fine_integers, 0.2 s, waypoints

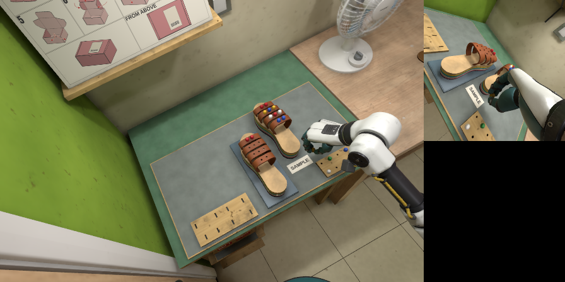R 519 -337 129, 6 2 -100, 95 32 6, 5, tips 15 36 124, 23 55 125, 6 57 125, -10 42 59, -22 40 54. Base. Camera 338 22 896, 47 -16 -87, -58 -79 -17
51886,-33722,12859,18132,25210,812,526,1486,3581,12420,2327,5489,12498,640,5726,12534,-1020,4162,5936,-2184,4007,5384,0,0,0

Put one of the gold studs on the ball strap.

54789,-29698,15268,18140,25229,785,0,1450,4178,12235,2321,5284,12455,622,5463,12420,-1030,4190,5953,-2152,4006,5431,6,-6,-5
